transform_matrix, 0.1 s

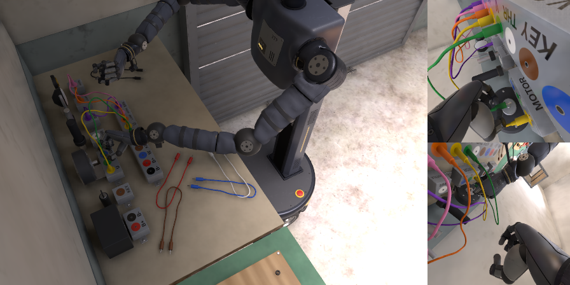R 690 -229 259, 99 -4 13, 4 100 0, 11, tips 18 28 106, 18 65 108, 6 44 75, -10 40 66, -22 39 60. L 771 -14 90, 90 25 -36, -29 96 -4, 1, tips 18 -34 106, 19 -56 108, 7 -45 62, -10 -43 56, -22 -42 51. Base. Camera 751 811 1214, -26 -51 -82, -89 46 0
right matrix: 0.127 0.041 0.991 0.690 -0.009 0.999 -0.040 -0.229 -0.992 -0.004 0.127 0.259; gripper: 0.011; thumb: 0.018 0.028 0.106; index: 0.018 0.065 0.108; middle: 0.006 0.044 0.075; ring: -0.010 0.040 0.066; little: -0.022 0.039 0.060
left matrix: -0.332 -0.285 0.899 0.771 -0.142 0.957 0.252 -0.014 -0.932 -0.044 -0.359 0.090; gripper: 0.001; thumb: 0.018 -0.034 0.106; index: 0.019 -0.056 0.108; middle: 0.007 -0.045 0.062; ring: -0.010 -0.043 0.056; little: -0.022 -0.042 0.051
base: 0.000 0.000 0.000

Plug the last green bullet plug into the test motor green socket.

right matrix: 0.127 0.041 0.991 0.689 -0.009 0.999 -0.040 -0.229 -0.992 -0.004 0.127 0.259; middle: 0.006 0.044 0.074; little: -0.021 0.039 0.060
left matrix: -0.329 -0.285 0.900 0.772 -0.152 0.957 0.248 -0.014 -0.932 -0.056 -0.358 0.077; gripper: 0.000; thumb: 0.019 -0.042 0.102; index: 0.020 -0.048 0.103; little: -0.021 -0.042 0.051
